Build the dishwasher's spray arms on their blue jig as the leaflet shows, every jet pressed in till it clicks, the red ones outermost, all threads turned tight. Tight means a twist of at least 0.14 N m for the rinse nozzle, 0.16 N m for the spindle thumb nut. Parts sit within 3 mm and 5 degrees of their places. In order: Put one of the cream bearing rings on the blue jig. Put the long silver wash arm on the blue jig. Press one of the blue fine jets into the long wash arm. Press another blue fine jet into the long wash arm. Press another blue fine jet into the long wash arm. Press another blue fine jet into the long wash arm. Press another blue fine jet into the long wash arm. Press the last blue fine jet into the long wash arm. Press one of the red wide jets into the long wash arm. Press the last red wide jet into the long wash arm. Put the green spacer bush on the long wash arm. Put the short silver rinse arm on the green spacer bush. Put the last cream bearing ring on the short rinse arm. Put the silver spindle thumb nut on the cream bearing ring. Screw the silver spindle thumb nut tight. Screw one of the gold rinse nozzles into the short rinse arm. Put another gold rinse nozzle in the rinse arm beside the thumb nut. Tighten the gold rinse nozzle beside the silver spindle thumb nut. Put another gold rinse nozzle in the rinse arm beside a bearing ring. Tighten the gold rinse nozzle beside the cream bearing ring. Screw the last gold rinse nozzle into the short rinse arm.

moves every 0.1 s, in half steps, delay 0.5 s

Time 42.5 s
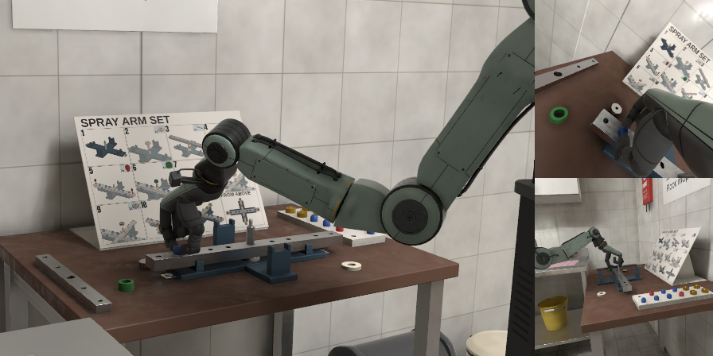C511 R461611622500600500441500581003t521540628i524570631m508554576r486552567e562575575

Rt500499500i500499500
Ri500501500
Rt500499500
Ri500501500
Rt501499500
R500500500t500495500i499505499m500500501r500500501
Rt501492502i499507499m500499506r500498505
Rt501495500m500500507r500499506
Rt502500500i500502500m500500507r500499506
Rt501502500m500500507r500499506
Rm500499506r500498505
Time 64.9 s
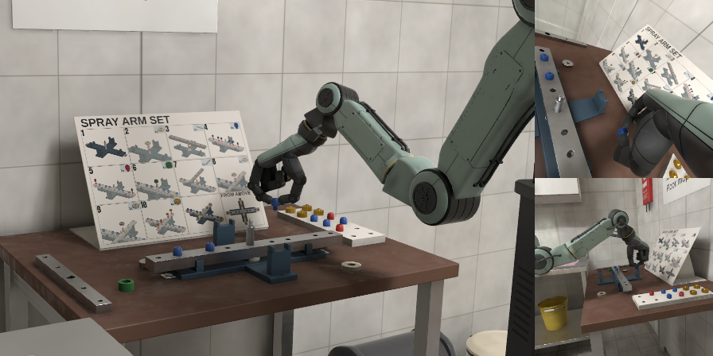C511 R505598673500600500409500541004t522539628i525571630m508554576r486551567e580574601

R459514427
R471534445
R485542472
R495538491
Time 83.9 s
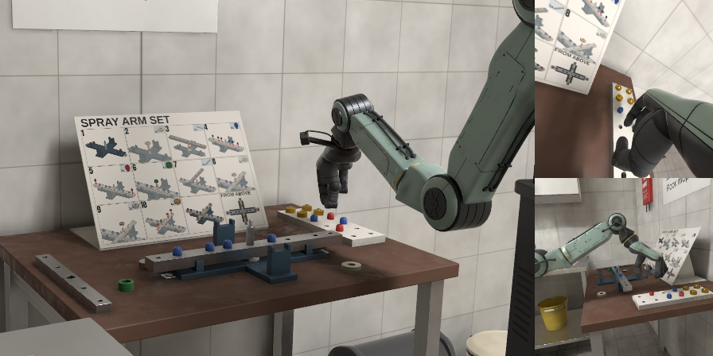C511 R538604701500600499492501600012t522534628i523578630m508552590r487548579e585576601

hold
hold
R500500500
hold
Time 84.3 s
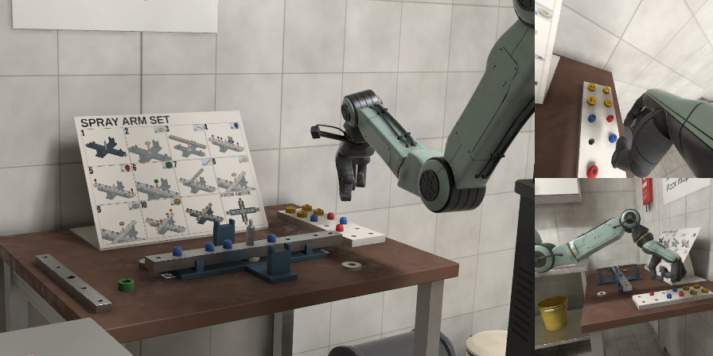C511 R548603716500600499506501600012t522534628i523578630m508552590r486548579e585570612

hold
hold
R500518500
R502536499
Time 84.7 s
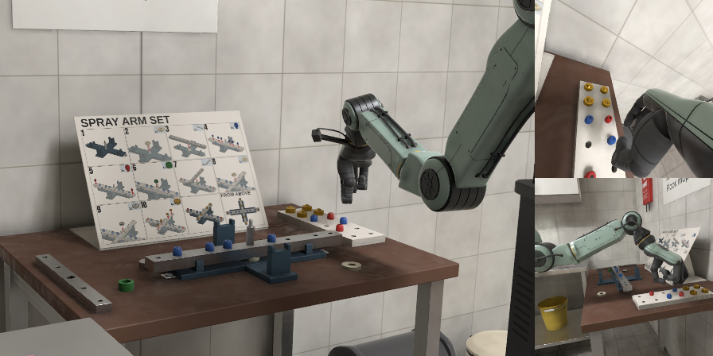C511 R549605718500600500507500600012t522534628i523578630m508552590r486548579e586570612

R502544499
R500542500
R500536500
R500528500
R502516499
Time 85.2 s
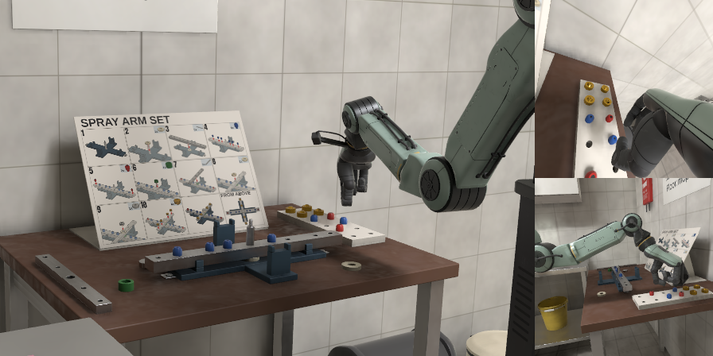C511 R549608718500600500507500600012t522534628i523578630m508552590r486548579e586570611

hold
hold
hold
Rt500501500i500498500
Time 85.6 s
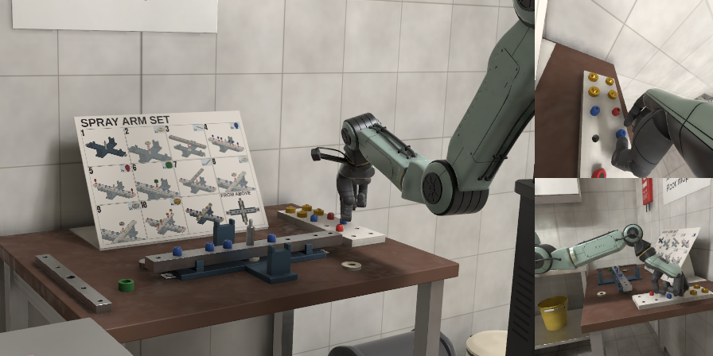C511 R549616718500600500507500600012t522534628i523578630m508552590r486548579e586572610

R500500500499500498500t500504500i501495500
hold
Rt500504500i501495500
Ri500495500
Ri500495500
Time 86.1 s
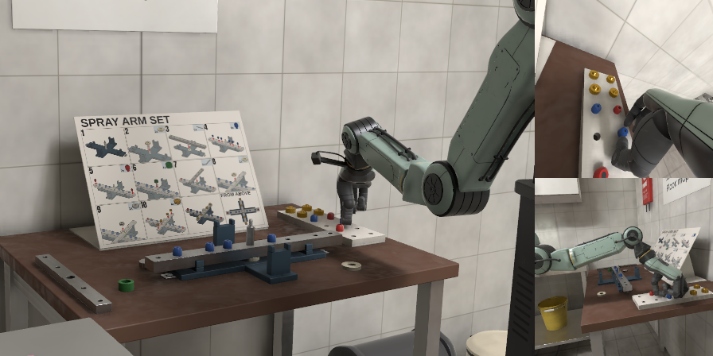C511 R549618718500600500507500600012t522534628i523578630m508552590r486548579e587572609

Rt500499499i500499499m500500499
Rt501504498i501496497m500500497r500500497
Rt501508496i501493495m500499496r500500496
Rt501509496m500500496
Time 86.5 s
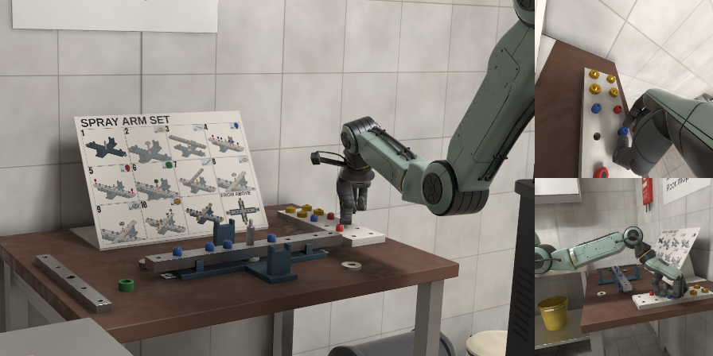C511 R549618718500600500507500600006t522538629i524573631m508552590r486548579e587572610

Rt501510496i502491496m500500496r500500497
Rt501509497m500500496r500500497
Rm500500496r500500497
Rm500500496r500501497
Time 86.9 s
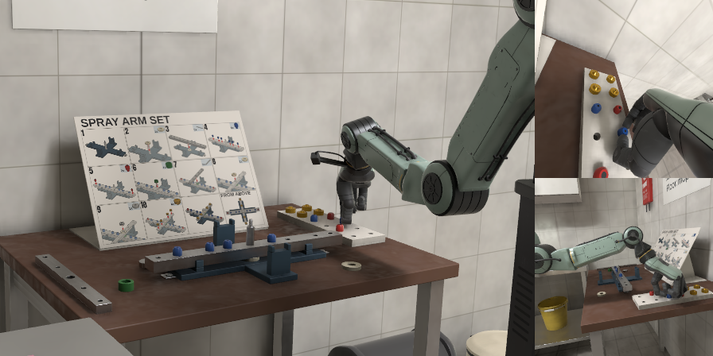C511 R549618718500600500507500600005t522538628i524571630m508553588r487548578e587572610

Rm500500496r500501497
R500498500
R500488500m500501497r500501497
R499476498
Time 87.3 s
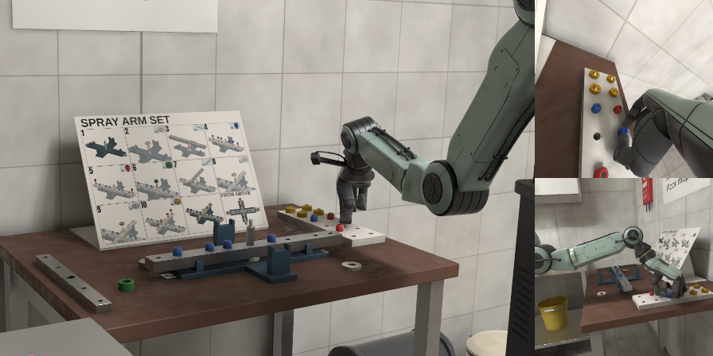C511 R549618718500600500507500600003t522539628i525570630m508552582r487548574e587572610

R495466494
R488466481m500501499r500502499
R474472455500496500500
R459482427500494500500
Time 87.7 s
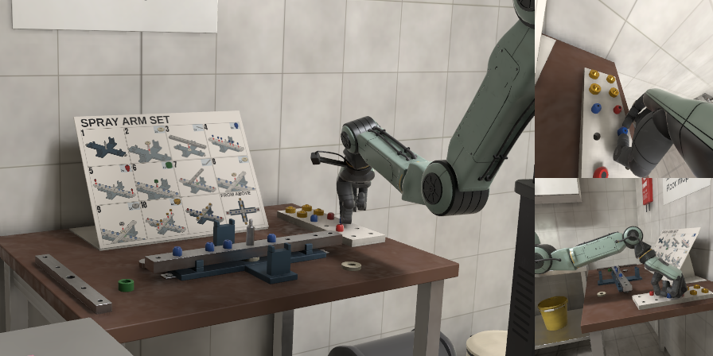C511 R549617718500600499507500600003t522539628i525570630m508552578r487549570e587572610

R452488412500492500500
R448488410500492500500
R448488410497492499500
R448488410497492499500
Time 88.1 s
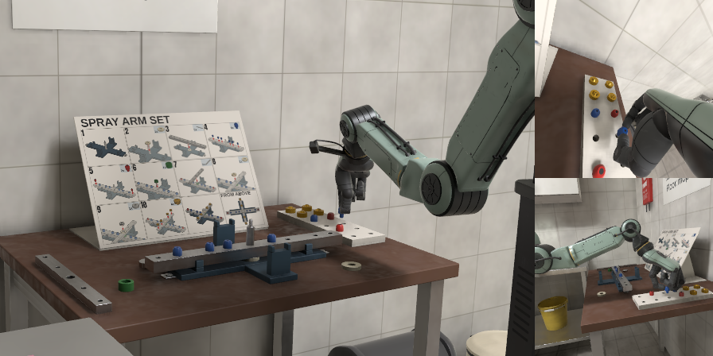C511 R548610715500600500507500600004t522539628i525570630m508554576r486551568e586572609

R448488410498492501500
R448488410498492501500
R448488410497492499500
R450488409497494499500
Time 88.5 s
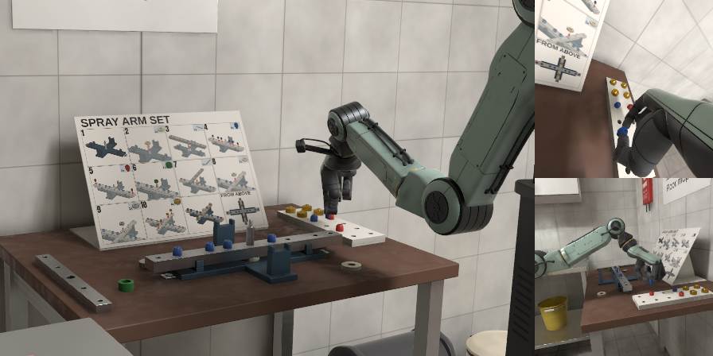C511 R537607696500600501501499600004t522539628i525570630m508554576r486552568e585577598

R450488413497494499500
R455492422497492499500
R469504446
R482512471
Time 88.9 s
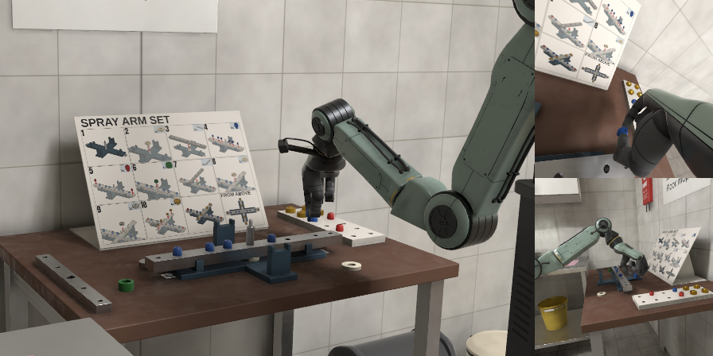C511 R526604676500600501495499600004t522539628i525570630m508554576r486552568e585581588

R493512488
R498506496498498501500
hold
hold
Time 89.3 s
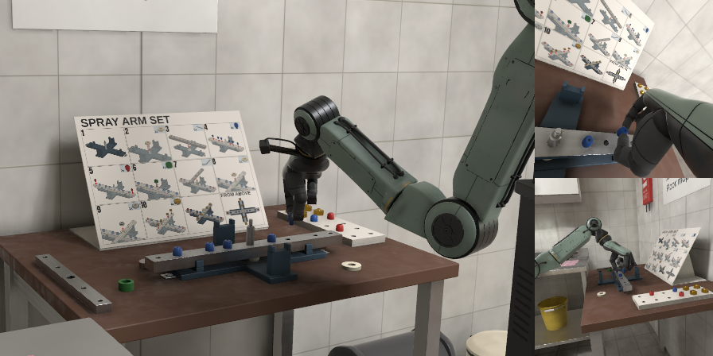C511 R516602658500600501490499600004t522539628i525570630m508554576r486552568e583582581

hold
R500512500
R500524500
R502526499
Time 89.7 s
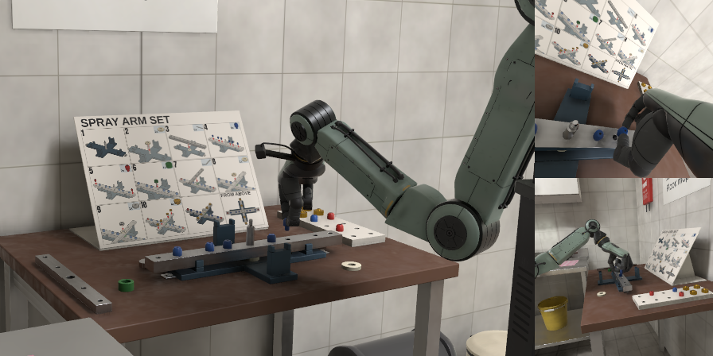C511 R514604656500600500490500599004t522539628i525570630m508554576r486552568e584583579

R502522499
R500520500
R500516500
R498510501
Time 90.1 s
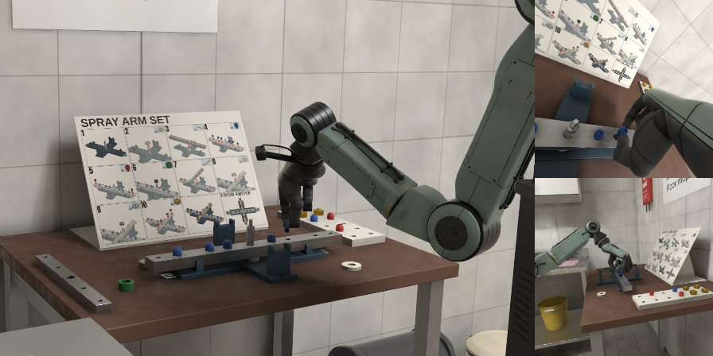C511 R514606656500600500489500599004t522539628i525570630m508554576r486552568e584583579

hold
hold
R499508498t503511496i502489495
R499512498t503516492i502484491
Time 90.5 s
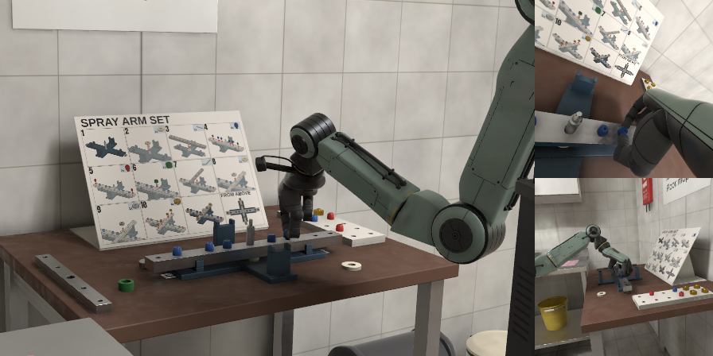C511 R515611656500600499490501599004t522539628i525570630m508554576r486552568e586583577

R499516498t503517492i502483491
R499520498i503483491
R499520498i502482491
R497518499499500498500
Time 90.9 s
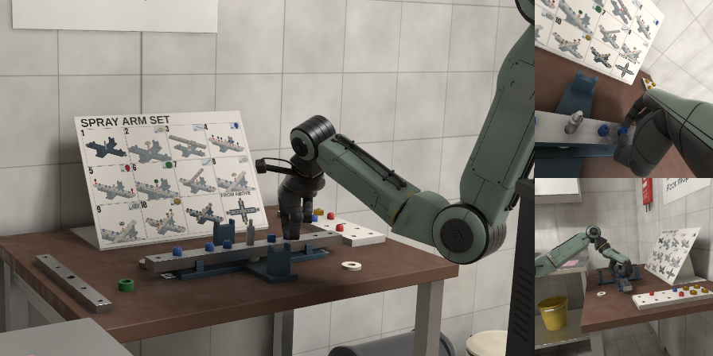C511 R514611656500600500490500599004t522539628i525570630m508554576r486552568e586583577

R499510498
R502500499t508517493
R502494499
R502488499
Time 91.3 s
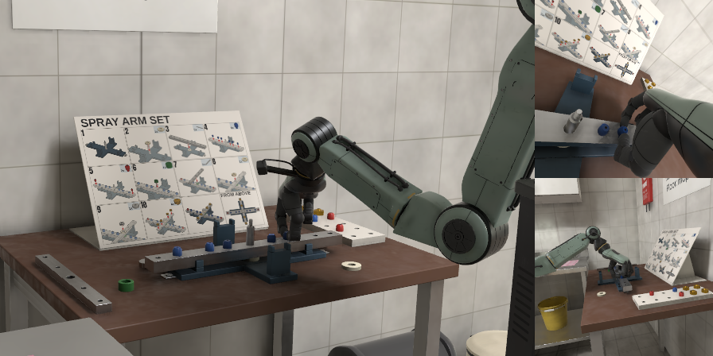C511 R515612656499600500490500599003t521540627i529571630m508554576r486552568e586584577

R499488498
hold
hold
hold
